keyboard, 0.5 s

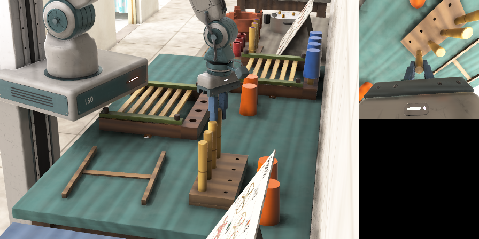R 100 611 1443, -1 100 0, -75 -1 -66, 21. Base. Camera 1542, 0 40 92, 100 0 0

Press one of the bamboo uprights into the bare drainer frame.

> a19 r44 w71 x21
